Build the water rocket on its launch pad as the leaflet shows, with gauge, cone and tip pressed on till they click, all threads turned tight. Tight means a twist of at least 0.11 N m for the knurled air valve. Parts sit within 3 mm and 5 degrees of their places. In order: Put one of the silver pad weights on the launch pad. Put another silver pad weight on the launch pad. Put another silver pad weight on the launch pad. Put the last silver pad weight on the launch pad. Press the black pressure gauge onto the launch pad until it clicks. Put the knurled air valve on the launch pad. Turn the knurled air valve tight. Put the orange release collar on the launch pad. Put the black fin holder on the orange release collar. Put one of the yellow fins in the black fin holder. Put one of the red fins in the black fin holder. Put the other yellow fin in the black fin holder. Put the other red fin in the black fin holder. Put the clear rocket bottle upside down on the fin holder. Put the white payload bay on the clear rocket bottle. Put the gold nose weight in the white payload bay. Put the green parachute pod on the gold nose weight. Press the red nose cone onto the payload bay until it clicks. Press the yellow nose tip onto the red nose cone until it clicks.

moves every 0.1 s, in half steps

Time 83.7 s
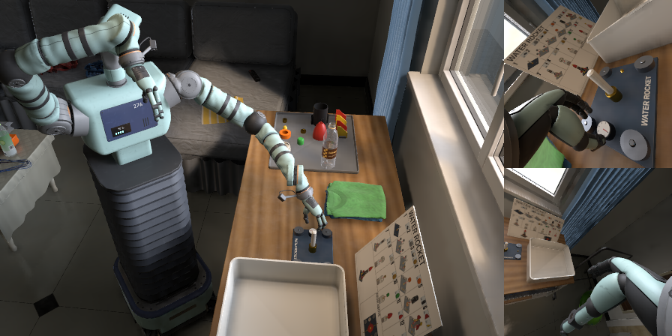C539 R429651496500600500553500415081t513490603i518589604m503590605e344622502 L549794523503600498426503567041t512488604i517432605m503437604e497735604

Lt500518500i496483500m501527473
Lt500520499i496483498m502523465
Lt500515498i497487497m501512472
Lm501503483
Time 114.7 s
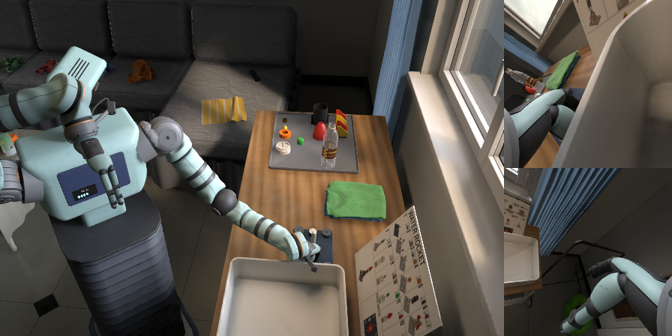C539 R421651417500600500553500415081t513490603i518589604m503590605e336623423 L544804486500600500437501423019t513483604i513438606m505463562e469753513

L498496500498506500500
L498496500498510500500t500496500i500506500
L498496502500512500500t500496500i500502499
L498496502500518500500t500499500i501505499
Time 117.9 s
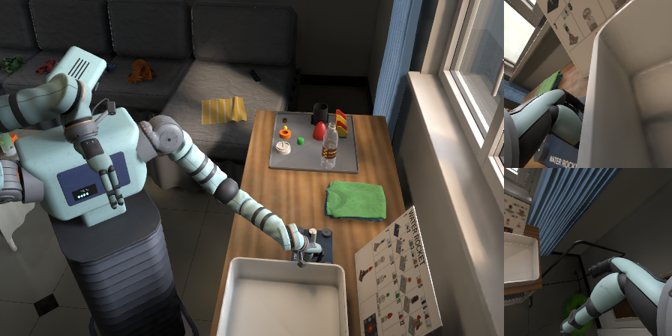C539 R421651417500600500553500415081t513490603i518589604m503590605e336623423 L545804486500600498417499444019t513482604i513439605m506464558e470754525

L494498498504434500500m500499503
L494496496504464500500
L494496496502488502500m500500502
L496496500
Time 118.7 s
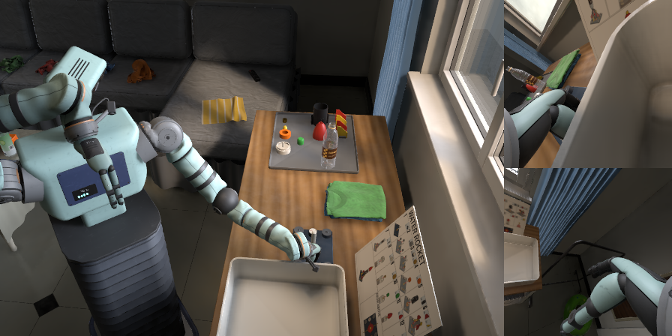C539 R421651417500600500553500415081t513490603i518589604m503590605e336623423 L544804486500600500438500421016t513480605i513439606m506464562e470753513

L498496502500512500500t500499500i500506500
L496496502500516500500t500496499i500504499
L498496502500524500500t501492498i501507498m500500498
L498496500500536500500t501493498i501505498m500500497
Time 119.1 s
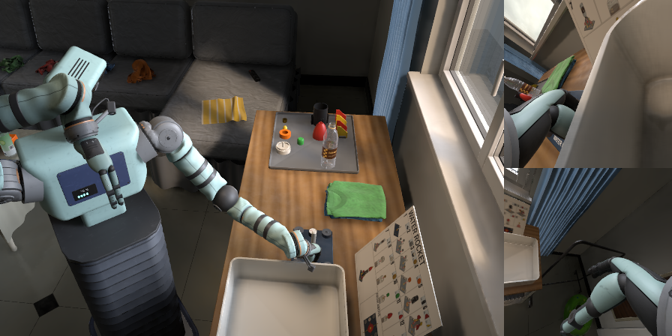C539 R421651417500600500553500415081t513490603i518589604m503590605e336622423 L544804486500600500428500430013t513479605i513443605m506464562e470754518

L498496500498560500500t500492498i501506499
L498496500498584500500t500492498i501506499m500500497e510494602
L498496502500596500500t499491498i501508499m500500497
L498496502498598502500t499490498i501509498
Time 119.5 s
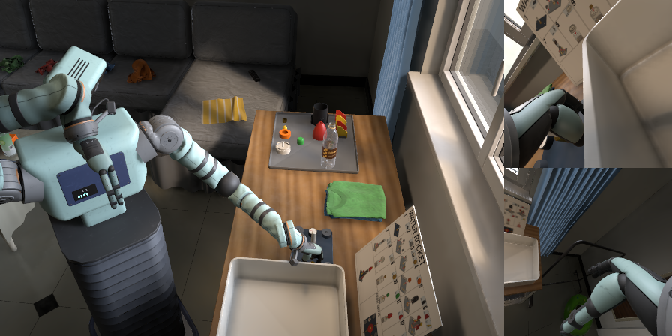C539 R421651417500600500553500415081t513490603i518589604m503590605e336623423 L544804486501600501402501481012t514477604i513443605m506463558e472752538

L496496502498598502500t499489497i501510497m500500497
L496496502498598502500
L496496500498600502500i502511497m500500498
L496496500498598502500t500491498m500499498
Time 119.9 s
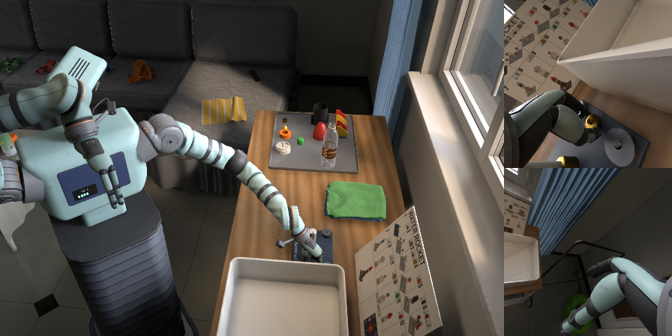C539 R421651417500600500553500415081t513490603i518589604m503590605e336623422 L544804486500600502416499553010t512476604i512442605m506463555e479740553

L498494502496582502500
L500494504496564500500
L498494502498538500500
hold
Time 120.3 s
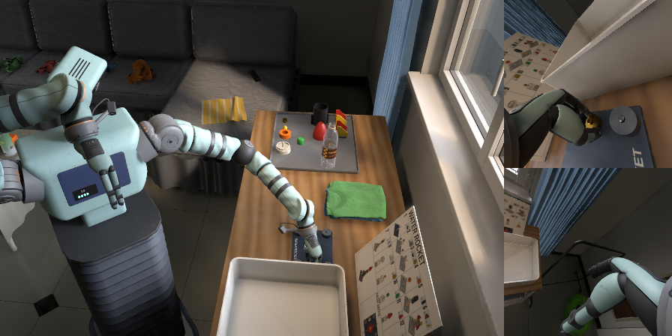C539 R421651417500600500553500415081t513490603i518589604m503590605e336623422 L544804486500600501450500587011t513476604i513442605m506462553e485732553

L498494500t500493498i501511497m500500499
Lt500494499i500509498
Lt500495499i500507499
L496494500500494500500t500498500i500502500m500500501
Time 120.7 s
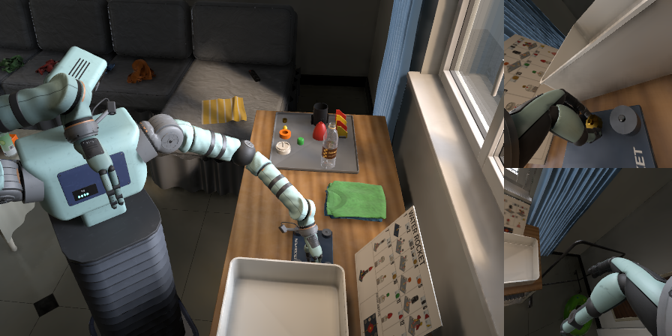C539 R421651417500600500553500415081t513490603i518589604m503590605e336623423 L544804486500600500451500587012t513476604i512442605m506462552e485732553

L496494500500486500500t500500499i501499500m500500501
L498496502500474500500t500501500i501499500
L496496500500458500500t501502500i501498500
L496496498500434500500t500502500i500498500e468546498
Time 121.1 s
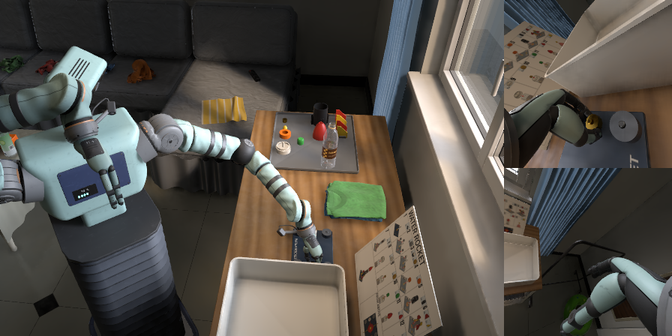C539 R421651417500600500553500415081t513490603i518589604m503590605e336623423 L544804486499600500434499575014t512478604i513440606m506462553e485732555

L498496500500412498500t501503500i500498500
L500496502502400498500t500502500
L500496500502398498500t500502500m500500501
L498496498502398498500t500503500i500501500m500501504
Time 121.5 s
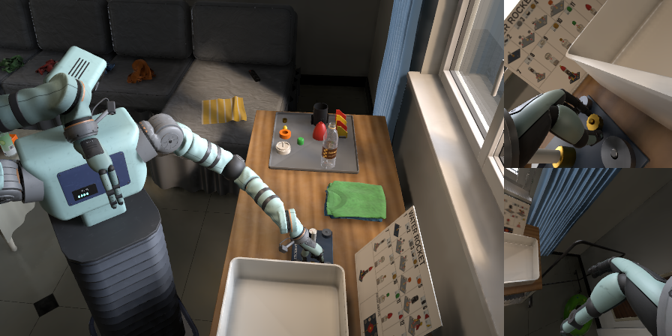C539 R421651417500600500553500415081t513490603i518589604m503590605e336623423 L544804486499600499401499514018t513480604i513438606m506462554e475747547

L496496498502400498500m500501506
L496496500502400498500m500501506
L496498500504402500500i499500500m500500505
L494498498504416500500
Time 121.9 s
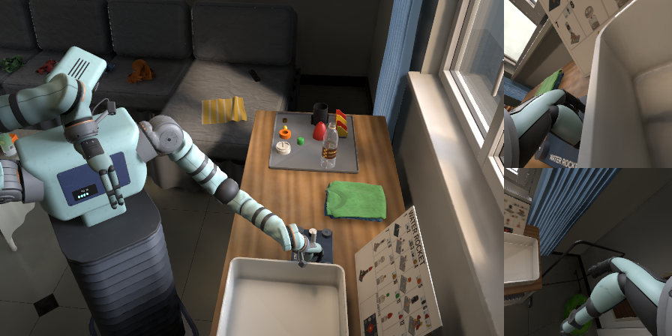C539 R421651417500600500553500415081t513490603i518589604m503590605e336623423 L545804486500600499419499441019t513483604i513439606m506464560e470754524

L494498496502434500500
L494498498502462500500
hold
hold
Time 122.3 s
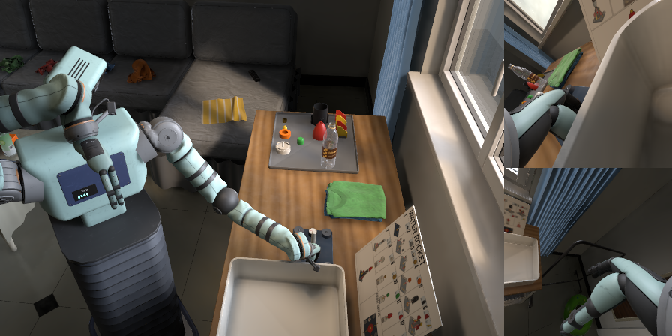C539 R421651417500600500553500415081t513490603i518589604m503590605e336623423 L544804486500600500441500419019t513483604i512438606m506464562e470752513

hold
L498496498
L498496498
Lt500495500i500506500
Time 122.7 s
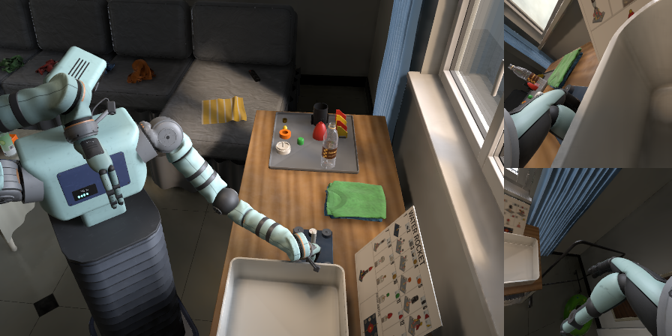C539 R421651417500600500553500415081t513490603i518589604m503590605e336623423 L544804486500600500441500419019t513483604i512438606m506464562e470752512

L498496500500504500500
L496496500500510500500i500506500
L496496502500512500500t500500499i500503499
L498496502500518500500t500496499i501506498
